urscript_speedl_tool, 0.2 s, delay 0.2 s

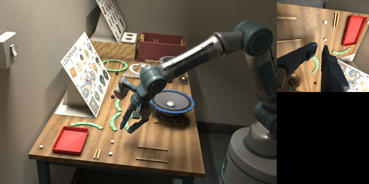R -2 670 924, -35 93 14, -87 -38 32, 18. Base. Camera 762, 4 49 87, 100 -8 0

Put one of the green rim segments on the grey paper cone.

speedl(in_tool([0.000, 0.000, 0.000, 0.00, 0.00, 0.00]), a=5)
rq_move(203)
set_base([0.116, -0.244, 0.00])
